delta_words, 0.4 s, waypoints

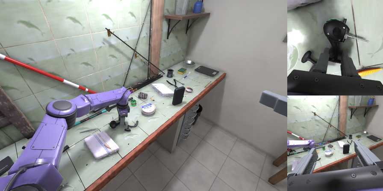R 300 155 217, -31 17 94, 93 -15 33, 94. L -146 651 569, -14 99 -8, -35 3 94, 32. Base. Head 26 38. Camera 676, 0 61 79, 100 0 0

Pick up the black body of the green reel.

R right 0 L down 14 tipaway 0 B500500500
